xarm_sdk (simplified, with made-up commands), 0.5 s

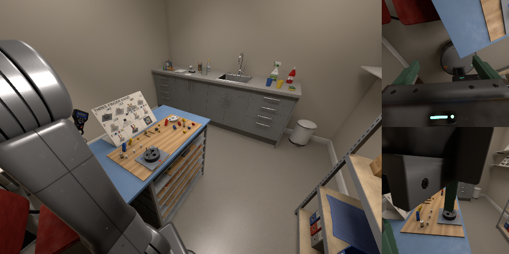R 480 158 305, 0 0 -100, 0 -100 0, 110. Base. Head -34 35. Camera -98 -45 688, 68 -47 -57, -56 -83 0
arm.set_servo_cartesian([479.6, 158.4, 304.7, 179.7, 0.0, 0.0])
arm.set_gripper_position(850)
base.move(0.0, 0.0, 0.0)
head.move(-34.2, 34.6)

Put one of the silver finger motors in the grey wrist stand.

arm.set_servo_cartesian([480.9, 156.3, 304.1, 179.8, 0.0, 0.0])
base.move(50.7, -108.2, -5.0)
